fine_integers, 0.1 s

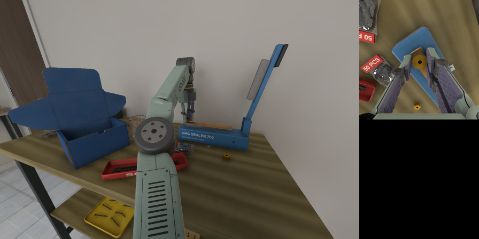R 831 68 1182, 9 -4 -100, 73 -67 9, 24. Base. Camera 247 15 1387, 93 15 -34, 16 -99 0
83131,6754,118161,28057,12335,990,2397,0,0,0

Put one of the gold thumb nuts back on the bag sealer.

83347,6684,118061,30380,4851,1396,1609,5,17,0
